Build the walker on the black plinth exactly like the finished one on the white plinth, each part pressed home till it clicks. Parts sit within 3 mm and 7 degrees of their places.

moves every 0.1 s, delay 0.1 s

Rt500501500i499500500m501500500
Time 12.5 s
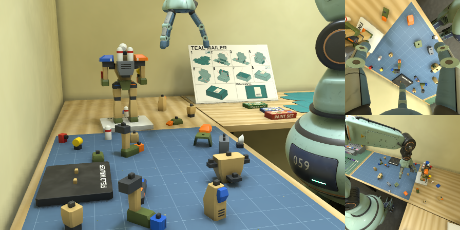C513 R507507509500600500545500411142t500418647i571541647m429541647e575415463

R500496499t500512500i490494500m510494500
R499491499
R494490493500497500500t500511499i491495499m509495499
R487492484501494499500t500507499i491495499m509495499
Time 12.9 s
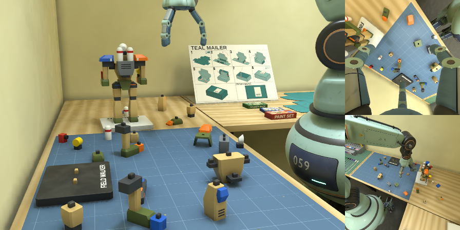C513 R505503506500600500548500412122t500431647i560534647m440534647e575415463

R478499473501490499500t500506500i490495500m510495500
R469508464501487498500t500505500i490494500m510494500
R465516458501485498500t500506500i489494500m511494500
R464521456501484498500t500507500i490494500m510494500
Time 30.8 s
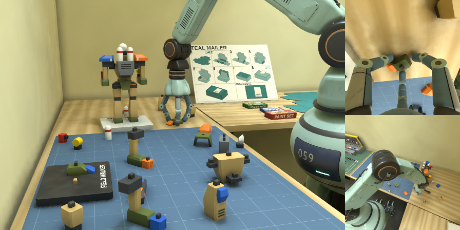C513 R507575549500600500589500455047t500469646i527516646m473516647e547447509

Rt500504500i496498500m504497500
Rt500504500i496498500m504497500
Rt500504500i496498500m504497500
Rt500504500i496498500m505498500
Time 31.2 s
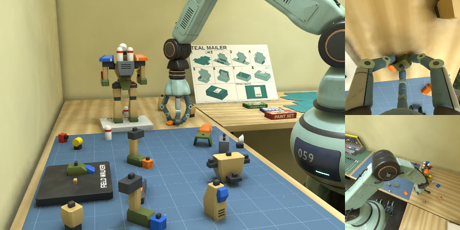C513 R507575549500600500589500455036t500474646i523513646m478513647e547447509

Rt500499500i496497500m501500500
Rt500503499i496497498m505497498
Rt500508497i491494496m510494495
Ri492496496
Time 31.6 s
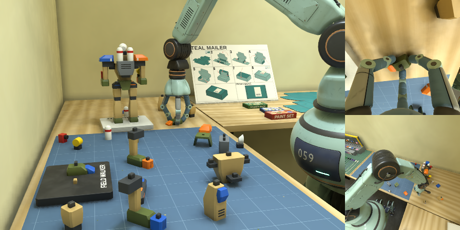C513 R507575549500600500589500455032t500475646i520511646m480512646e547447509

R500499500m509494496
R500494500m508494496
R501487497500499499500i493496497
R504477488500495499500m508493496
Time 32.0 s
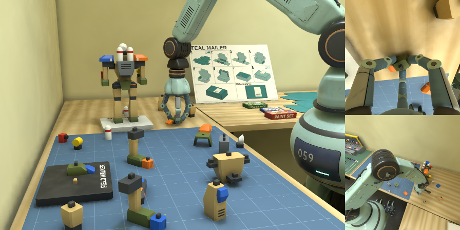C513 R507572549500600500589500455031t500476646i520511646m480512646e548445508

R507471476500489500500
R510470462500483500500t500508497
R511472450500478500500t500509496i492495496m509493495
R509476444500474500500i491495496m510492495
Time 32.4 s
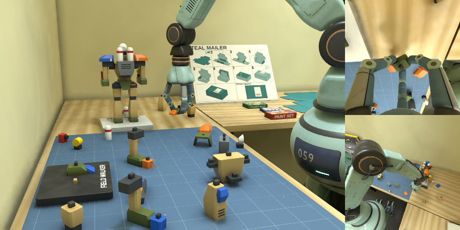C513 R511558530500600501599501483030t500476646i519511646m480511646e556433495

R506480442499472499500t500510496i490494495m512491494
R503484441499471499500
R500487439499469499500t500510496
R496489439499469499500
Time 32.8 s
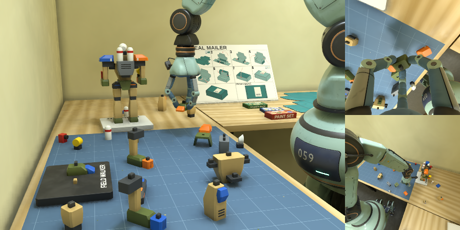C513 R512552507500600501598500522030t500476646i519511645m480511646e563425481

R492490439499468500500
R489492440499467500500
R485494440499467499500
R481495440500467500500
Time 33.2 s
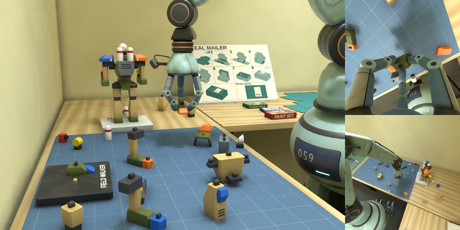C513 R507548481501600501575499566030t500476646i519511645m480511646e566423470

R478496441499467500500
R474498443499466500500m511490494
R471500446499467500500
R468502448499467500500
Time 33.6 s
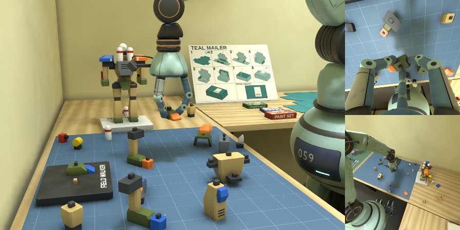C513 R494547454500600501528499596030t500476646i519511645m480511646e561427462

R464504448499467500500
R461505451499468500500
R459507454499469500500
R457510457499470501500
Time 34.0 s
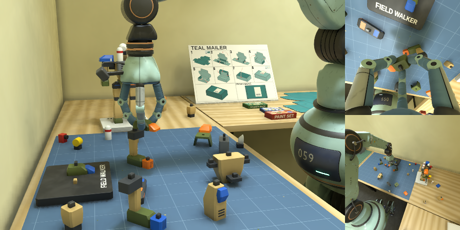C513 R477550433500600501480499598030t500476646i519511645m480511646e549438453

R455513459499470501500
R454517463499472501500
R454521468500474501500t500511496i492494496
R460525476500479501500
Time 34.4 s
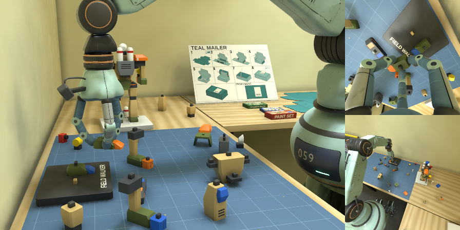C513 R459556419500600501445499584030t500476646i519511645m480511646e535460445

R469527483499485500500
R481523491499492501500
R491517497499497501500
R497509500
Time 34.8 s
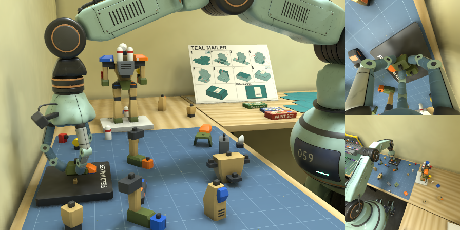C513 R450566414500600500433500574030t500476646i519511645m480511646e528478442

R499504501500500501500
R500500500
hold
hold
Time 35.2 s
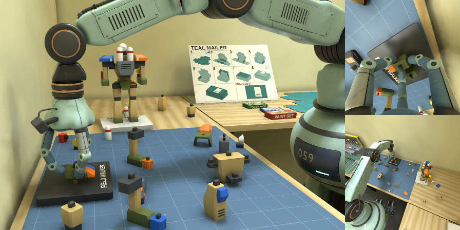C513 R450567414499600500433499574030t500476646i519511645m480511646e528478442

R499501501499499498500
R499502501497498496500
R499504500498498497500
R500506500
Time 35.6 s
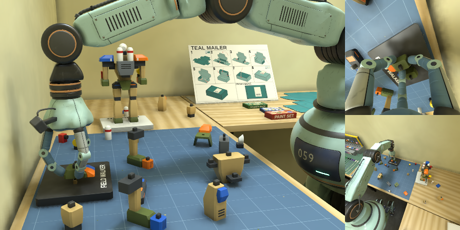C513 R449568415503600498432503573030t500476646i519511645m480511646e527482443

R500506499500500499500t500512495i493494497m511490494
R500506500
hold
R500501500
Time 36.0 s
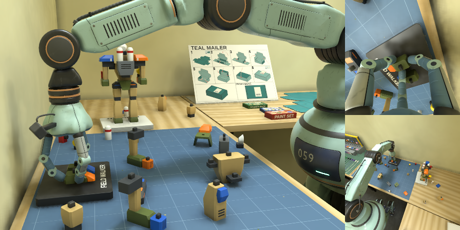C513 R450570414504600498432504573030t500476646i519511645m480511646e527484443

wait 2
R500501500t500516493i485490493m517485490
R500504500t500519491i482488490m520484487
R500505500m520484487
R500506500t500520490m520484487
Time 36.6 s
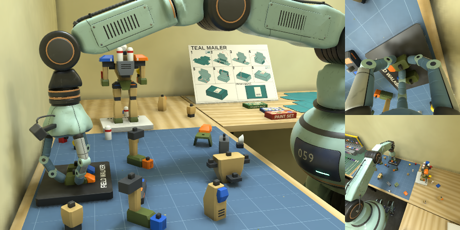C513 R449571414504600498432504573029t500476646i518510645m480510646e526485443

R501508500
R501510500
R501512500
R501514500
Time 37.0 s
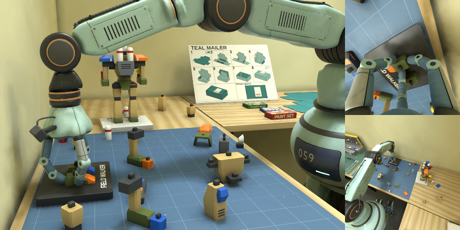C513 R449571414503600498432504573028t500476645i518510645m480510645e526486443

R501516500t500518492i480489488m523488487
R501517500
R501519500
R499501499500500500500
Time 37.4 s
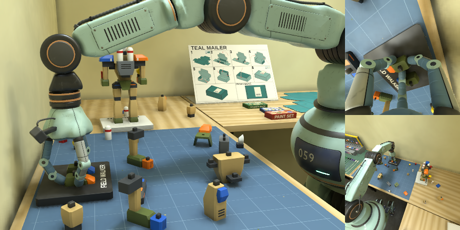C513 R449572414503600498432503573029t500476645i518510644m480510644e526487442

R500501500
hold
Ri482489490
hold
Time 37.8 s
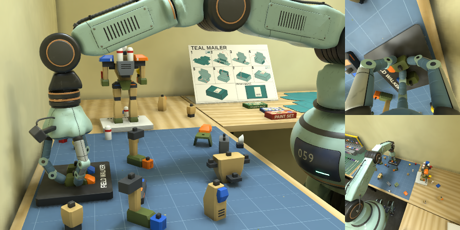C513 R449571414503600498432504573027t500477645i517510644m482511645e526485442

hold
R501501501t500515494i484491491m518488490
R501499501t500506498i493496497m508495497
Rt500499500i501500500m499500500
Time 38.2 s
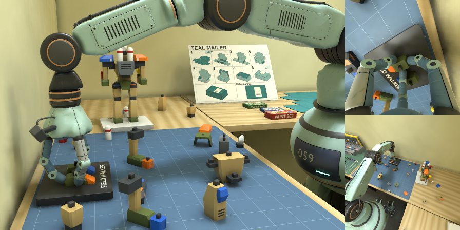C513 R449571414503600498432504573029t500476646i518510645m481512645e527484443

R501499501t500497500i502501500m498501500
R501498500t500497500i503502500m497502500
hold
R500499500
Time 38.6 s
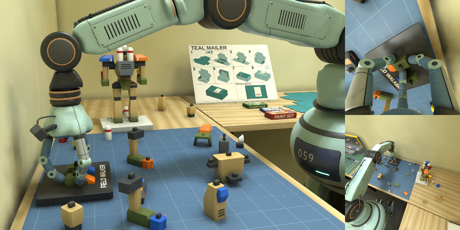C513 R450570414503600498432504573035t500473646i521512645m478513645e527484443

R500498500t500499500i503502500m497501500
R500494500t500498500i504502501m496501501
R502488499t500497500i504502501m496501501
R511481497500498500500t500498501m497501501
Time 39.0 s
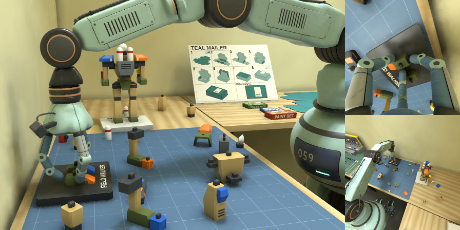C513 R450567414503600498431504573042t500471646i525514646m475514646e527482443

R522475493500496500500t500498501i502501501
R534474488500494500500
R544475485501492500500
R550478484501491500500
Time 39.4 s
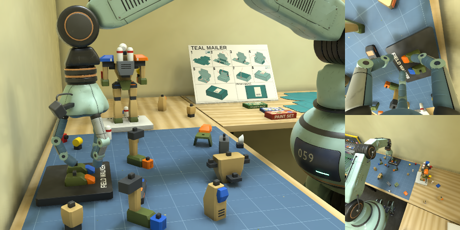C513 R467555408502600499424503565044t500469647i526515646m474515646e537460441

R552482483500491500500
R552486483500491500500
R553489482501491500500
R553491482501491500500
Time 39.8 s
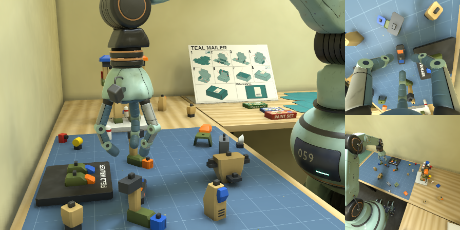C513 R490550401501600500416501554045t500469647i526515646m474515646e551443439

R553493482500491500500
R554497482500491500500
R552502483501491500500
R545508485501492499500
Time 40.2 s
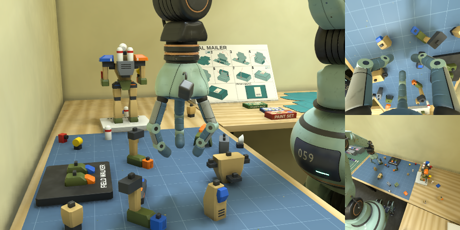C513 R510549394500600500410500543045t500469647i526515646m474515646e563433437

R535512488500494499500
R520513493500496500500
R509511497
R503507499
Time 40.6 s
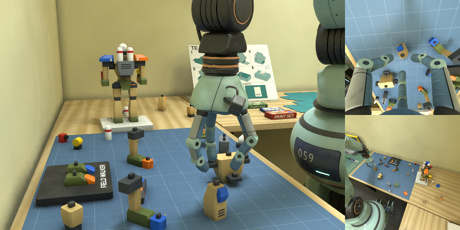C513 R521554390500600501407500537045t500469647i526515646m474515646e566432435

hold
hold
hold
R499506501t500498500i502501500m498501500
R499512501
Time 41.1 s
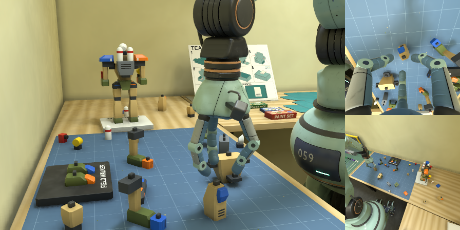C513 R521555390500600501407500537045t500469647i526515646m474515646e566433434

R499518501
R499523501499501500500
R500525501
R500524501
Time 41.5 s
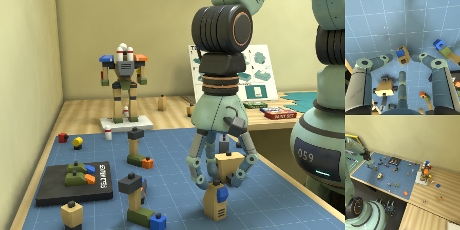C513 R521565390500600500408500538049t500468647i528516646m472516646e562437431

R500520501
R500514500
R500507500
R500502500
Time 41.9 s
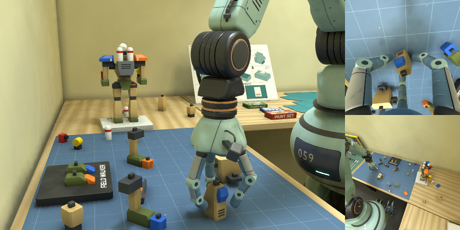C513 R521571391500600500408500538049t500468647i528516646m472516646e559441429

hold
hold
Rt500505500i496498500m504498500
hold
Rt500505500i496498500
